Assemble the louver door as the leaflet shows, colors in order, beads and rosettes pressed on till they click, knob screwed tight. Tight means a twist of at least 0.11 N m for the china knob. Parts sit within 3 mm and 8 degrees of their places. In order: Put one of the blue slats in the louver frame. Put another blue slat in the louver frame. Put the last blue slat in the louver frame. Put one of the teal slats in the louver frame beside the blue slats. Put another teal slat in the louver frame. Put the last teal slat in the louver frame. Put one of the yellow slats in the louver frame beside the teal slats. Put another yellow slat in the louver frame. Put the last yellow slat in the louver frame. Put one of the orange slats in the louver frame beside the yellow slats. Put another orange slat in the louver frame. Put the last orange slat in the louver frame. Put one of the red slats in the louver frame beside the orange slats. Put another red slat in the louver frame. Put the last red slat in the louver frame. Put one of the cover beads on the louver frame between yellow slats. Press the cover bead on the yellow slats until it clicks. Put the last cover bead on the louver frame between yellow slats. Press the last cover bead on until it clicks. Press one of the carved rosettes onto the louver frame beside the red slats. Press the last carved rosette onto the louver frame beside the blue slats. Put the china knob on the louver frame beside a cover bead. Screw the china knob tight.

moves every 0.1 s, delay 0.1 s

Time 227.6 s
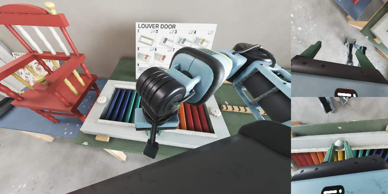C550 R508585280502600498401502515028e574536318 L401557259500600500596500527110e360527198

R499500500501554498500
R499500500501555499500e498493500
R499500500501554499500
R499500500501554499500
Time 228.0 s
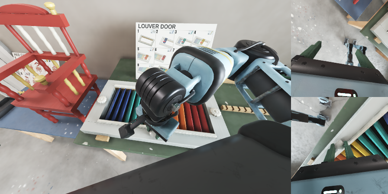C550 R508584280503600499444503583028e574534318 L401557259500600500596500527110e360527198

R499500500501554500500e499493499
R499500500501542500500
R499500500501528500500
R499500501502520500500
